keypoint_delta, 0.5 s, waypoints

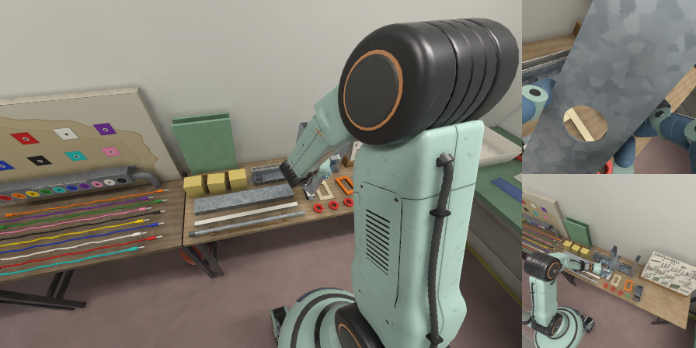R 254 514 490, 62 49 61, 70 0 -72, 50, tips 0 -52 146, 10 21 140, -10 21 140. Base. Head -12 50. Camera 759, 0 77 64, 100 0 0

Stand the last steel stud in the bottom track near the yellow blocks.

R314510540574414475534389485t500541489i491474489m510474488 B500500500
